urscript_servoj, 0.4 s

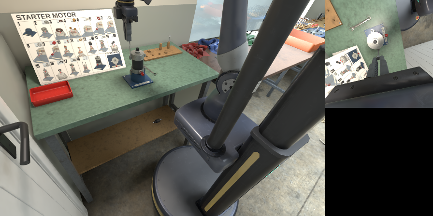R joints -33 26 71 0 83 123, 447 256 1078, -1 -1 -100, -100 -1 1, 9. Torso joints 481. Base. Camera -227 519 1353, 59 -43 -69, -51 -85 9
servoj([-0.5843, 0.4621, 1.2392, -0.0003, 1.4493, 2.1495])
rq_move(234)
set_torso([0.481])
set_base([0.000, 0.000, 0.0000])

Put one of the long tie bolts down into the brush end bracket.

servoj([-0.5842, 0.4650, 1.2531, -0.0001, 1.4318, 2.1494])
rq_move(241)
